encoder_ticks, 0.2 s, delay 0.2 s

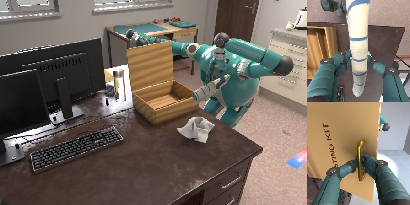R joints 75 88 -16 89 160 -77 -61, 504 -233 336, 0 98 -21, 0 21 98, 0, tips 0 -2 141, 12 0 144, -12 2 144. L joints 155 92 -89 116 -56 103 149, 403 257 264, 1 -1 -100, 0 100 -1, 23, tips 0 22 145, 12 -19 147, -12 -16 147. Torso joints 323. Base. Camera 1295 1003 810, -48 -71 -51, -83 56 1
2898,3053,1862,3056,3865,1172,1350,0,0,-2,141,12,0,144,-12,2,144,3812,3092,1039,3368,1406,3224,3746,23,0,22,145,12,-19,147,-12,-16,147,323,0,0,2048

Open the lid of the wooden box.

2900,3055,1866,3053,3868,1169,1351,0,0,18,129,12,-16,135,-12,-13,136,3818,3091,1041,3364,1409,3230,3746,8,0,1,137,12,-2,140,-12,0,140,320,0,0,2048
